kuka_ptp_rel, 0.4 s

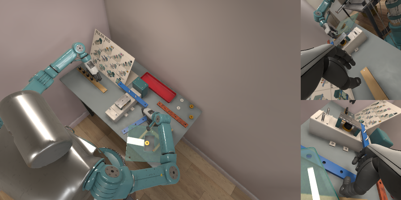R joints 43 45 -51 93 80 -57 -26, 464 -182 57, -14 9 -99, 54 84 0, 25, tips 16 19 106, 16 75 108, 6 43 74. L joints 58 32 -35 63 85 -98 -84, 519 254 135, 0 0 -100, 20 98 0, 34, tips 15 -22 124, 24 -72 125, 6 -72 125. Torso joints 344. Base. Camera 111 -334 1120, 41 16 -90, 49 -87 7

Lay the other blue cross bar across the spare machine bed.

R: PTP_REL {A1 2.72, A2 -3.77, A3 -0.62, A4 -5.66, A5 2.67, A6 -3.31, A7 -6.47}
R: GRIP(25.3)
L: GRIP(35.0)
